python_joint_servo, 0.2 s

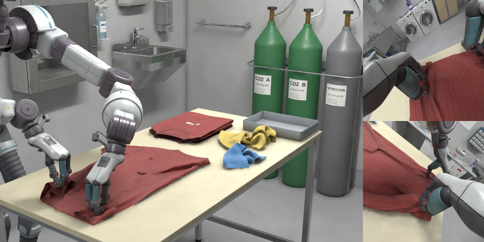R joints 102 59 -103 124 34 -62 78, 628 -193 58, -1 -1 -100, 100 9 -1, 0, tips 22 54 151, 30 72 154, 5 68 153. L joints 91 8 -77 59 85 -53 -33, 823 -191 22, 0 -1 -100, -25 97 -1, 25, tips 22 -35 152, 30 -80 154, 6 -80 154. Torso joints 470. Base. Camera 1918 -1256 764, -56 77 -29, 81 59 0
right.servo_j([1.782, 1.031, -1.798, 2.171, 0.595, -1.091, 1.355])
right.gripper.move(0.000)
right.move_thumb(0.022, 0.054, 0.151)
right.move_index(0.030, 0.072, 0.154)
right.move_middle(0.005, 0.068, 0.153)
left.servo_j([1.583, 0.134, -1.349, 1.028, 1.485, -0.925, -0.580])
left.gripper.move(0.025)
left.move_thumb(0.022, -0.035, 0.152)
left.move_index(0.030, -0.080, 0.154)
left.move_middle(0.006, -0.080, 0.154)
torso.move(0.470)
base.move(0.000, 0.000, 0.000)

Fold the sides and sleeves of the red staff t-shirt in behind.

right.servo_j([1.795, 1.042, -1.812, 2.181, 0.593, -1.083, 1.360])
right.move_thumb(0.024, 0.071, 0.143)
right.move_index(0.029, 0.055, 0.147)
right.move_middle(0.006, 0.062, 0.150)
left.servo_j([1.578, 0.131, -1.351, 1.018, 1.485, -0.924, -0.586])
left.gripper.move(0.026)
left.move_thumb(0.022, -0.034, 0.153)
left.move_index(0.030, -0.081, 0.154)
